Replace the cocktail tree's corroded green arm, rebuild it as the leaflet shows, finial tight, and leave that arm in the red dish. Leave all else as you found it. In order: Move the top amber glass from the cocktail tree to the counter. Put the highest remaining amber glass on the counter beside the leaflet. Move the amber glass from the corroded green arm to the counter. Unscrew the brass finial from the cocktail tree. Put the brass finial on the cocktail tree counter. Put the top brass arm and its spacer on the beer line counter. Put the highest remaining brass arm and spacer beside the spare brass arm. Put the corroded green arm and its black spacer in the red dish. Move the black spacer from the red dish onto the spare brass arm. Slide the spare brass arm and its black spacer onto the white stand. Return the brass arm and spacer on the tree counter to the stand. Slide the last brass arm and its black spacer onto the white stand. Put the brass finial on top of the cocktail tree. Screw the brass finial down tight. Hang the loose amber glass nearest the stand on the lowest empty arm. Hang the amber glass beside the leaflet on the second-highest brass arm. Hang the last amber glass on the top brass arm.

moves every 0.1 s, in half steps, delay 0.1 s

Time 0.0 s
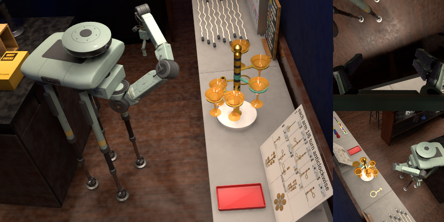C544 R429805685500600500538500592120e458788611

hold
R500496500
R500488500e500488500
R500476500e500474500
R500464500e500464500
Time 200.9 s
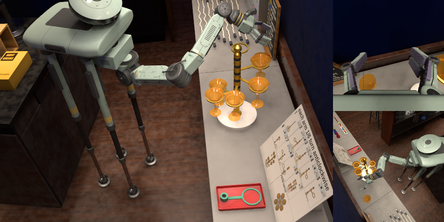C544 R583756617586548480476501403104e474772574

R504588564498490487500
R502592560498490487500
R501592559496490488500
R501590556497490490500
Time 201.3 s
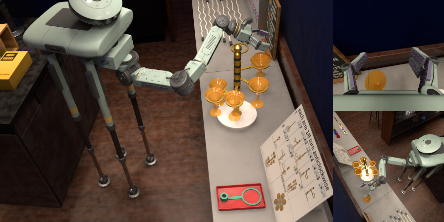C544 R583779633592537486485501401104e477785572

R502580550497490490500
R498562538499492491500
R499540526
R499518513499498498500
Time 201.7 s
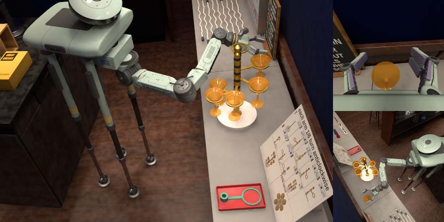C544 R583792642595531491490500400104e478794573

R501506504
hold
hold
hold
R494514499
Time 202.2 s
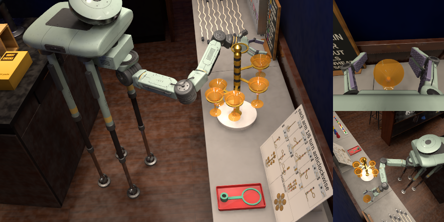C544 R583793643595531491491500400104e479794573

R489532498
R494546499
R504550499
R509544499
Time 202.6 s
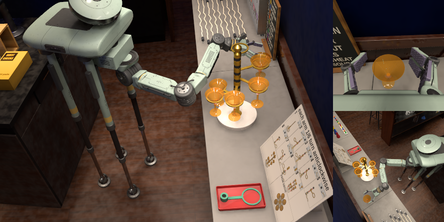C544 R582801643595531491491500400104e478800572

R506534498
R503518498
hold
hold
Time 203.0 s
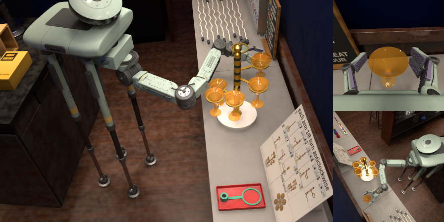C544 R584807642595531491491500400104e478802572

hold
R500500500500500500481
hold
hold
hold
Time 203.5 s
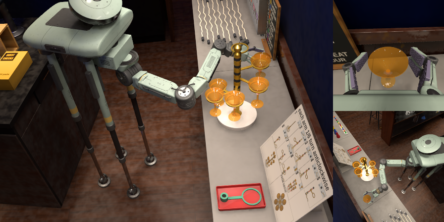C544 R584807642595531491491500400094e478802572

hold
hold
R500494500
R500484500
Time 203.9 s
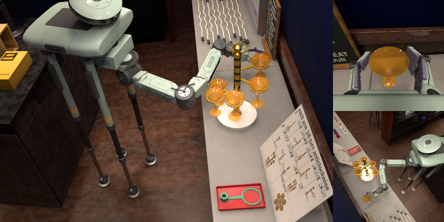C544 R584806642595531491491500400087e478802572

R500474500
R498468501
R498468501
R500474500
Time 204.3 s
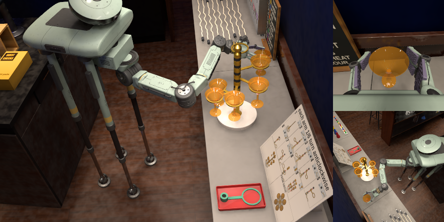C544 R583800642595531491491500400086e478799573

R500482500
hold
hold
hold
R495482494500498500500
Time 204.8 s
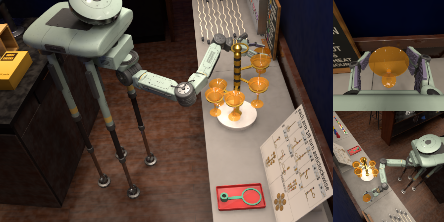C544 R583798642595531491491500400086e478798573

R489460485500496500500e486478481
R482436476500494500500e480464475
R476418470500494500500e473458470
R472410466501492502500e472460471
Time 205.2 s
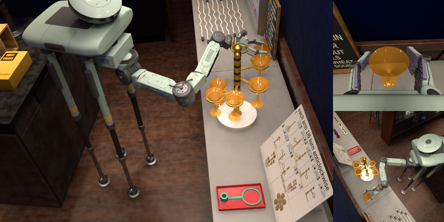C544 R580788638595531494494500400086e474791568

R472402466500492500500e469456471
R472404466500492500500e470458475
R474406464500492500500e469460478
R474404464500492500500e469458481
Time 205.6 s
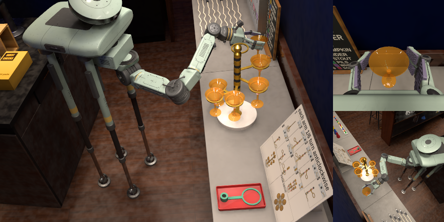C544 R574767631595531500500500400086e467782562

R474404464500492500500
R474404464500492500500
R473402463502492499500
R472406466500492497500
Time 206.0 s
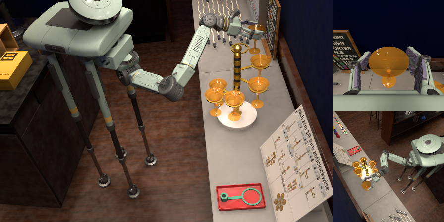C544 R568743622595532507508501400086e461773559

R471406464499492498500
R470408462500492500500
R468408456500492500500
R460428445500492500500
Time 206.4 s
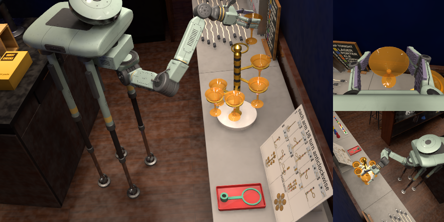C544 R562724615594531513513501401086e456765559

R449450433500492500500
R445476428500492500500
R449498431499494498500
R465516452500496500500
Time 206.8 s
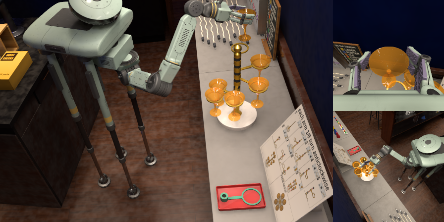C544 R549715598593531519520500402086e448767552

R481524474e487534479
R494516492500498500500
hold
hold
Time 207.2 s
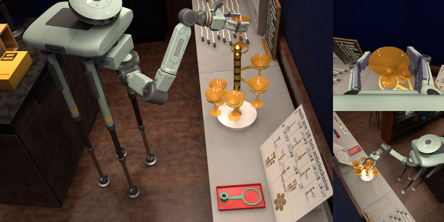C544 R547719595593531520521500402086e446772550

hold
R501518502500502500500
R500538503
R500554500
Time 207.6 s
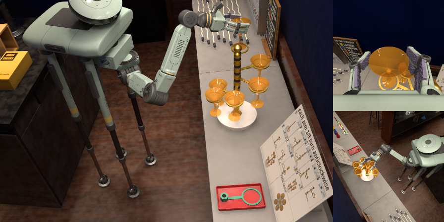C544 R547723595593531519520500402086e446774548

R499562498
R500576500
R500582500
R500570500
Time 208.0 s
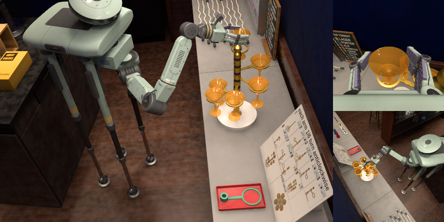C544 R547738595593531519520500402086e442786544

R500558500
R500538500
R498528501
R500514500
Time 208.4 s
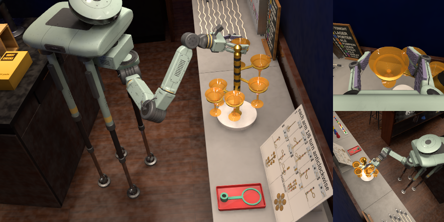C544 R547748595593531519520500402087e440793542

hold
hold
R501502502501500502517
hold
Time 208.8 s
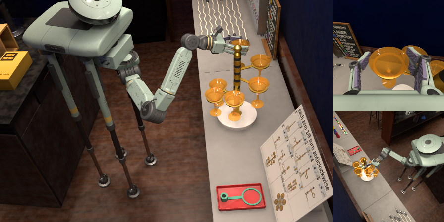C544 R547748595593531519520500402087e440793542

hold
hold
hold
hold
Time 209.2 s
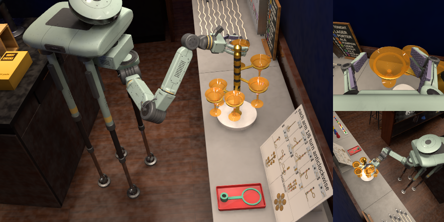C544 R547749595593531520521500402104e440793542

R497490500
R493474498
R486452498
R476432500e505458506
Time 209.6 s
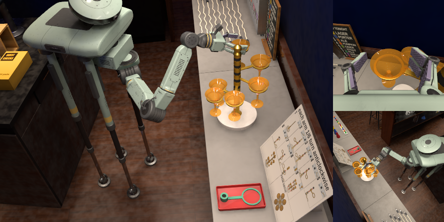C544 R545741595593531520520501402104e440789543

R458426506
R438432513
R426440517
R423446517
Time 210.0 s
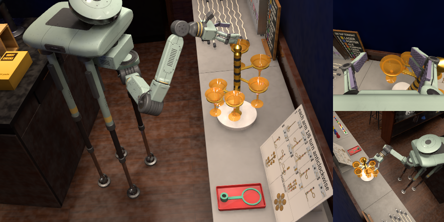C544 R533728597593531519520500402104e437779543

R436458514
R458472511
R478484507
hold
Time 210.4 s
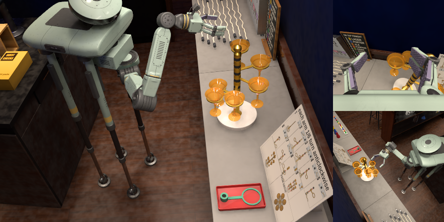C544 R522721599593531519520500402104e433774543

hold
hold
R500500500
hold
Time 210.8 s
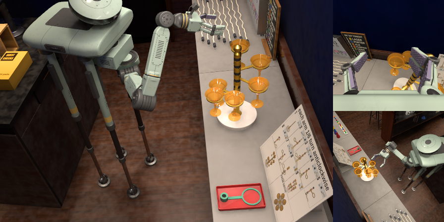C544 R522721599593531520520501402104e433774543

hold
hold
hold
hold
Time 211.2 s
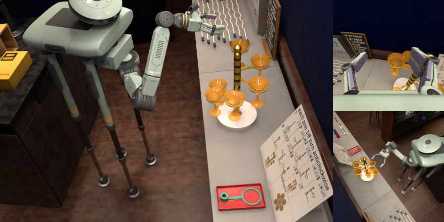C544 R522721599593531520520501402104e433774543

done
